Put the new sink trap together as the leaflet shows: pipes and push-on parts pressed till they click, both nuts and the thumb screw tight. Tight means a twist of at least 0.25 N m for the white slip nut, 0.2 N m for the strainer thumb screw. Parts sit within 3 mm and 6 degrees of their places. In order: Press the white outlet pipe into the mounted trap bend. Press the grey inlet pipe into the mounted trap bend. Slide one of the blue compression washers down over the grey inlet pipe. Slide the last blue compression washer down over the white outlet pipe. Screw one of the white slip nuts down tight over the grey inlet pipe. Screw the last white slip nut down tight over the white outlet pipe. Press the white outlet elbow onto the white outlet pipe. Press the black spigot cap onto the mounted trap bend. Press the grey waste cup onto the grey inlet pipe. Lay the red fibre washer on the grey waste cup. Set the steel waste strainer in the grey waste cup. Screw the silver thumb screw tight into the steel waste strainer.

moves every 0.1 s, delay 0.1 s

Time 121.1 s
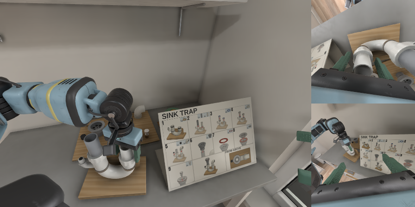C534 R567552289432540561568505573110e625582202 L474600321500600500403500524072e397541318

L499500500500444499500e500499499
L500500500501444500500
L500500500501445500500
L500499500500445500500e499497499
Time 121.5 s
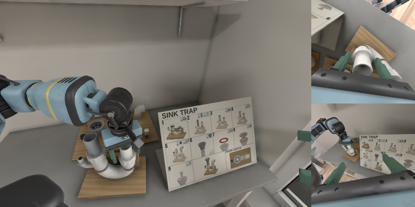C534 R566551288432540561568505573110e625582203 L474600320500600500417500444072e397539318

L500500500500444500500
L500501500501444500500
L500502500500445500500
L500499500501445500500e500497500
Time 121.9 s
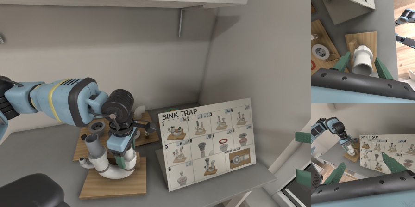C534 R567553289432540561568505573110e625583202 L474602321500600500486500401072e398541319

L500500500501444500500
L500500500501444500500
L500499500500445500500e501499500
L500500500500445500500
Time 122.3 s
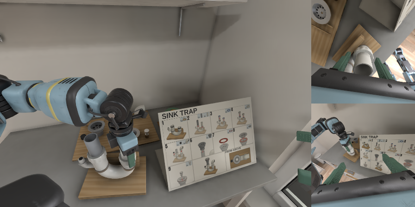C534 R567552289432540561568505573110e625582202 L474600321500600500564500423072e397540318

L500500500501444500500e501498500
L500500500501444500500
L500500500500445500500e501498500
L500500500500444500500
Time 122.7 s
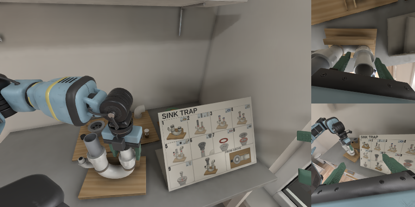C534 R567552289432540561568505573110e625582202 L474600321500600500600500495072e397539318

L500500500501444500500
L500500500501445500500e501498500
L500500500500449500500
L500499500500468500500
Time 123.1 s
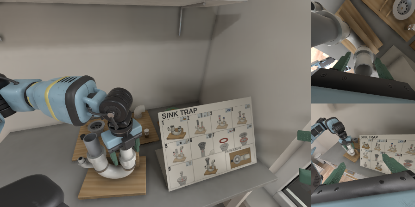C534 R567551289432540561568505573110e625582203 L474600321500600500570500571072e397538318

L500500500500488500500
hold
L500500500500500500460
L500500500500500500460
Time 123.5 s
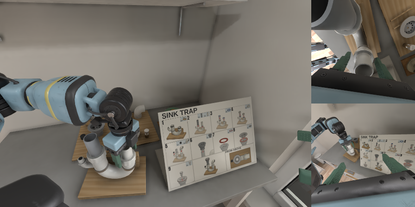C534 R567551289432540561568505573110e625582203 L474600321500600500547500588072e397538318

L500500500500500500460
L500500500500500500490
L500500500500501500490
L500500500500501500490
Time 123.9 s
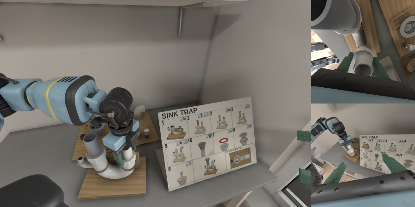C534 R567551289432540561568505573110e625582203 L474600321500600500547500588058e397538318

L500500500500500500500
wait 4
L500500500500521500500
L500500500500542500500e501500500
L500500500499549500500
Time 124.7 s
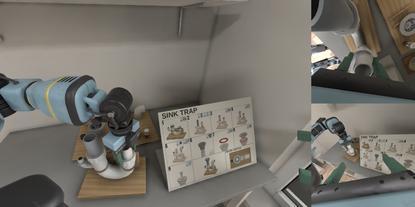C534 R567551289432540561568505573110e625582202 L474600321500600500558500582058e397538318

L500500500499550500500e501499500
L500500500499551500500
L500500500499550500500
L499500500500550501500e500499500
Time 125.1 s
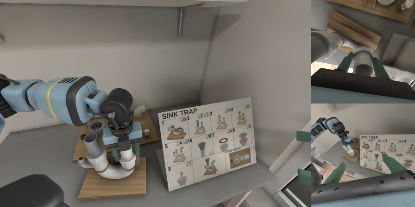C534 R567552289432540561568505573110e625582202 L474601321501600500598499520058e397539318

L499500500500550501500
L500500500500550501500
L500500500500550500500
L500500500500550501500e501498501
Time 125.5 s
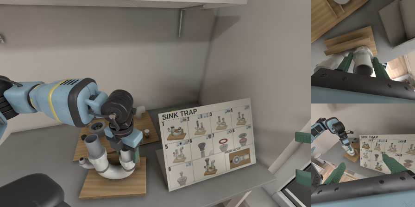C534 R567553289432540561568505573110e625583202 L474602321500600500585500448058e397541319

L500500500500551501500
L500500500500551500500
L499501500500547500500
L499504500500529500500
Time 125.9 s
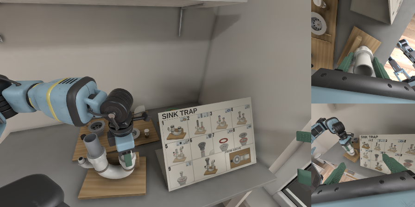C534 R567552289432540561568505573110e625582202 L474601321500600500526500403058e397540318

L500507500500513500500
L500508500499515500500e502501501
L499508500499524500500e501500500
L499508500499526500500
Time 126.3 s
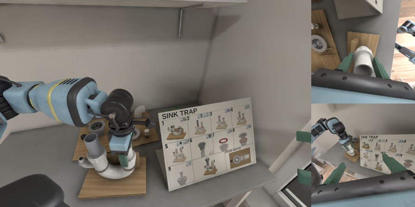C534 R567552289432540561568504573110e625582203 L474601321500600500491500400058e397540319

L499508500499522500500
L499508500499513500500
hold
hold
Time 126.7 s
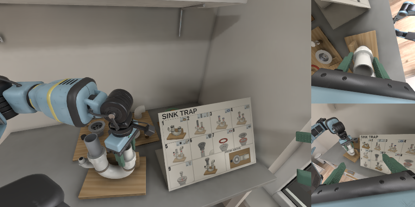C534 R567552289432540561568505573110e625582203 L474601321501600500462501407058e397540319

L499504500
L499501500500501501514
L500500500
hold
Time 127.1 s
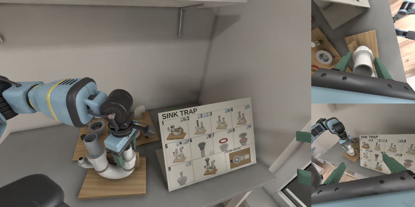C534 R567552289432540561568505573110e625582202 L474601321500600501462500408072e397540318

hold
hold
hold
L499484500
L500466500
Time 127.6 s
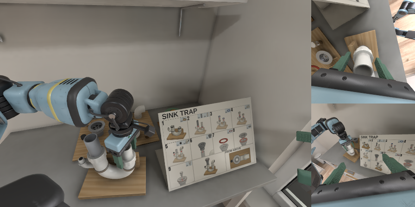C534 R567552289432540561568505573110e625582202 L474601321500600500461500408072e398540319

Re500500501 L500454500e500480497
L500453504e500480497
L498468521499495496500e494492495
L496487540499490493500e489502494
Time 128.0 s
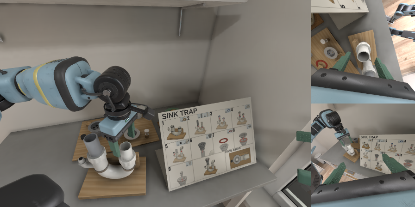C534 R567552289432540561568505573110e625582202 L474583321500600500461500408072e397533317

L494501551500488491500
L494507553501488491496
L495510553501488491500
L495511553502488491500
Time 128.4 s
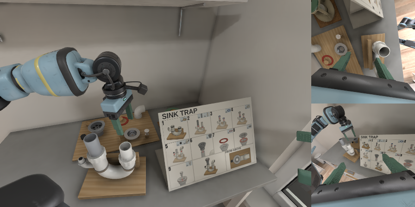C534 R567552289432540561568505573110e625582202 L472581341512599501477504403068e393536315

L495513554503488491500
L495514554503488491500e502506502
L496515554503488491500e507505505
L496516553504488491500
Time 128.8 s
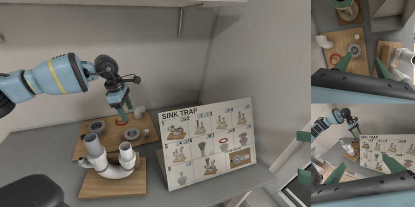C534 R567552289432540561568505573110e625582202 L469586364525597507496508400068e393539316

L497518553505488491500
L497518554505488492500
L498520553505488492500
L499523551505487492500
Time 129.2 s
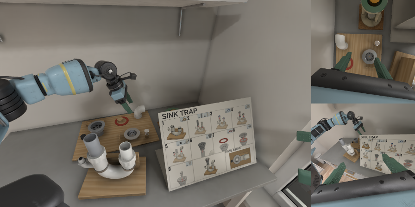C534 R567552289432540561568505573110e625582202 L467593387535592517515513402068e398543319

L500526547506488492500
L502528543507488492500
L504528533507488493500
L505525522506488493500
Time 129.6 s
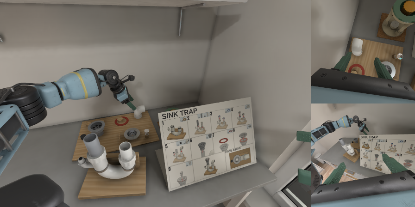C534 R567552289432540561568505573110e625582202 L466604408541586531534517408068e407550323

L504515511504493496500
hold
L501500500501499500500
hold
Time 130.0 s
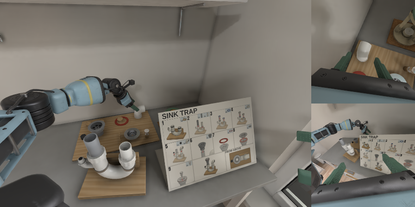C534 R567552289432540561568505573110e625582202 L467610414542581540545520413068e410554324

hold
L505512505e511503503
L510523511500499500500
L512527512
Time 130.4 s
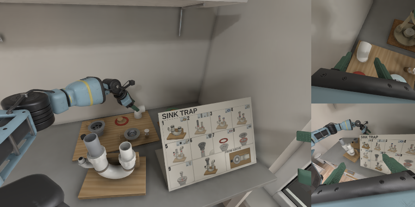C534 R567552289432540561568505573110e625582203 L468612415542581541546520413068e411555325

L510523510500499500500
L507516507
L505510504
L502505502
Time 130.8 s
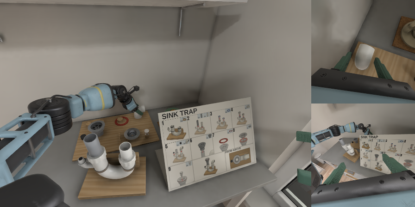C534 R567552289432540561568505573110e625582202 L472622419541581541547520414068e422561327

hold
L500500500
L500500500500500500460
L500500500500500500460
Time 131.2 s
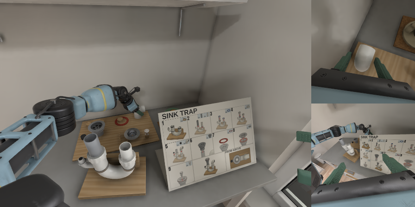C534 R567552289432540561568505573110e625582202 L472623420541581541547520414068e423562327

L500500500500500500460
L500500500500500500460
L500500500500500500490
L500500500500500500490
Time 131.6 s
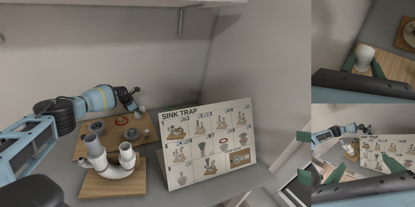C534 R567552289432540561568505573110e625582202 L472623420541581541547520414043e423562327

L500500500500500500490
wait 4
L500486500
L500471498
L500460491500501500500
L502460482500503500500
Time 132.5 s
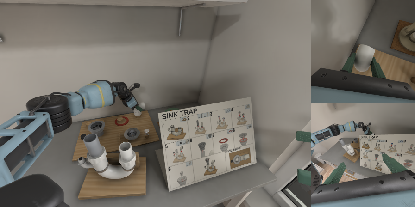C534 R567552289432540561568505573110e625582202 L472615419541581541547520414043e421558327

L503465471500504500500
L504472461499504500500
L505478455499503500500
L506482452499504500500
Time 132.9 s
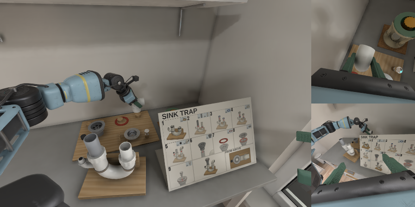C534 R567552289432540561568505573110e625582202 L474601405543581540542521412043e407549323

L506486452500504499500e471488485
L507488451500504499500e474492485
L507490451499504500500e479495487
L506491451499504500500
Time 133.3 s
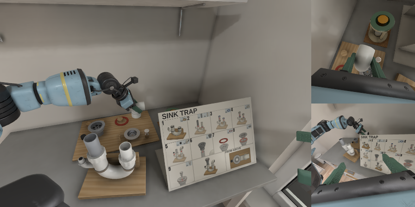C534 R567552289432540561568505573110e625582202 L477594384546581537537521410043e394545317

L506493450499504500500
L507493451499503500500
L507495453499503500500
L506496456500504500500
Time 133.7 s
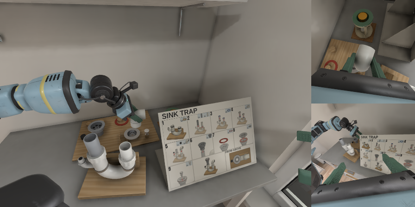C534 R567552289432540561568505573110e625582202 L480591363547581535533520408043e386544311

L505497462500504500500
L504498471500504500500
L502500484
hold
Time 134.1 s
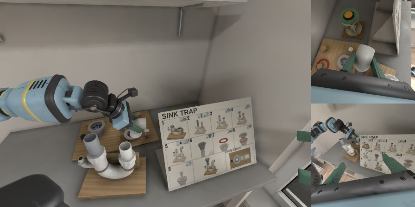C534 R567552289432540561568505573110e625582203 L482590348549581532528521406043e382544308

L500500500
hold
R500499500 L500499500
R500493499e500492498 L501493500e500500500
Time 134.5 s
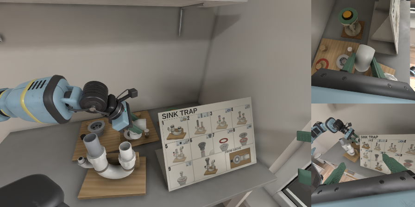C534 R567552289432540561568505573110e625582202 L482590348549581532528520406043e382544308

R499484499501500500500e500481495 L501483500501500499500e500499499
R499476499e500472494 L500475500e500495497
R499472499501500499500e499470496 L500471500e501493497
R500472499e498470496 L500471500501500500500e502490497
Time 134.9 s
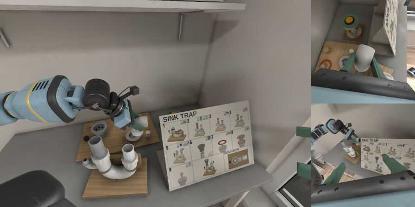C534 R568550291432540561568503573110e627582204 L484588351550580533528521406043e383551310

R500476499e497473494 L500476500e502489496
R500481500e495476492 L501481500e502489495
R501483501e494475491 L500483500e503490494
R501488502e493477489 L500489500499500500500e504493493
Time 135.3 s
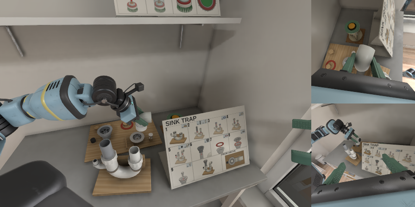C534 R571551298432540562568502573110e629581209 L487589358550580534528522407043e388557316

R501498502498500501500e493485491 L500499500498500501500e505501494
R501505502e497496495 L501505500498500501500e504507498
L500506500
hold
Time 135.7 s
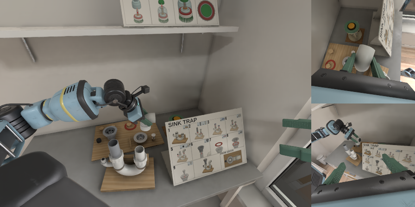C534 R575558305432540561568505573110e629580211 L490595364549582531528520406043e393563319

hold
hold
L488498492
L476497484
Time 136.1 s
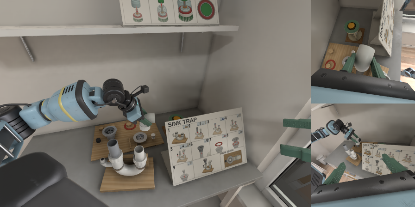C534 R575556304432540561568504573110e629580211 L490594363549581532528520406043e393563319

L468499477
L467502475500500499500
L474506477
L483507480
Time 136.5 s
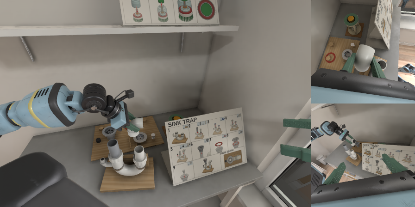C534 R575556304432540561568504573110e629580211 L476595353549581533528521406043e380558309

L492505489
hold
hold
hold
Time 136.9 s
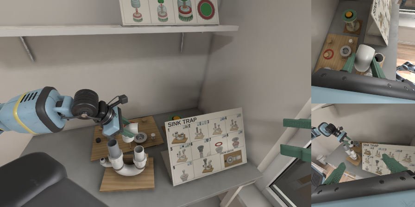C534 R575556304432540561568504573110e629580211 L473597349549581532528520406043e375555303

L500499500
hold
L505499495
L514500487500501500500
L520500481500502500500
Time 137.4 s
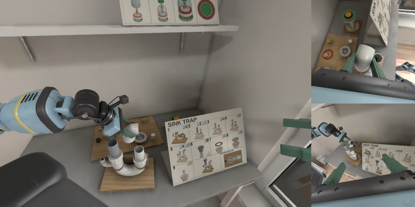C534 R575556304432540561568504573110e629580211 L475596348549581532528520406043e375555303

L521499480500502500500
L519499483500502500500
L515500486
L510502490500501500500
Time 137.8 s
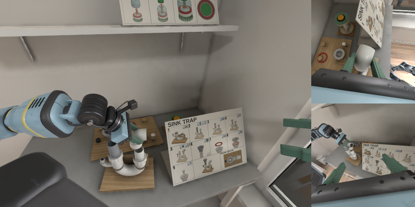C534 R575556304432540561568504573110e629580211 L483596340550581531525520405043e380559309

L505506495
L501509498
L500509500
L500509500
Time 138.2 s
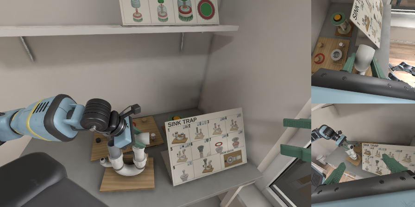C534 R575556304432540561568504573110e629580211 L485599338550581530524520405043e382561310

L500509500
L500507500
hold
hold
